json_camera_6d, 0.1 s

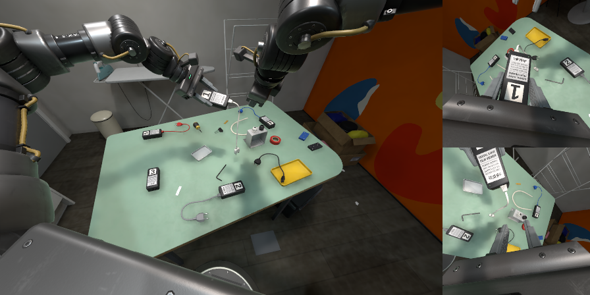R 109 -161 481, -2 10 99, 41 -90 10, 32. L -37 -189 553, 72 36 59, -34 93 -16, 50. Base. Head 14 46. Camera 612, 0 -70 -72
{"right": {"position": [0.109, -0.161, 0.481], "rotation": [-0.911, -0.413, 0.023, 0.413, -0.905, 0.104], "gripper": 0.032}, "left": {"position": [-0.037, -0.189, 0.553], "rotation": [0.602, 0.087, -0.794, -0.341, 0.927, -0.156], "gripper": 0.050}, "base": [0.000, 0.000, 0.000], "head": [0.244, 0.801]}

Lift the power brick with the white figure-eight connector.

{"right": {"position": [0.109, -0.161, 0.481], "rotation": [-0.910, -0.414, 0.023, 0.414, -0.904, 0.105], "gripper": 0.032}, "left": {"position": [0.003, -0.184, 0.545], "rotation": [0.547, 0.121, -0.828, -0.385, 0.915, -0.121], "gripper": 0.040}, "base": [0.000, 0.000, 0.000], "head": [0.242, 0.802]}
